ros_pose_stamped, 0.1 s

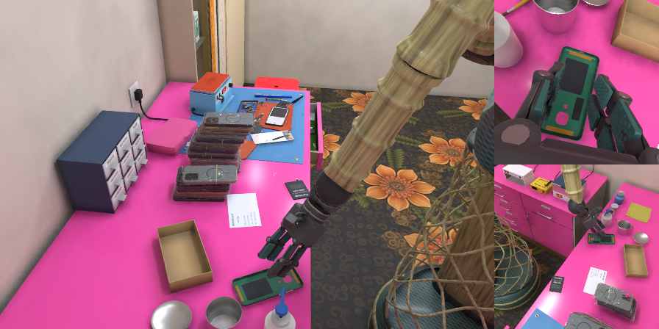R 728 -253 81, 57 -15 -80, -26 -97 0, 42. Camera 1152 179 795, -50 -64 -59, -79 61 1
pose: {position: {x: 0.7277, y: -0.2528, z: 0.0812}, orientation: {x: 0.942, y: -0.124, z: 0.310, w: 0.038}}
gripper: {position: 0.0416}

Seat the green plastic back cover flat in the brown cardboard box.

pose: {position: {x: 0.7296, y: -0.2462, z: 0.0699}, orientation: {x: 0.945, y: -0.122, z: 0.301, w: 0.041}}
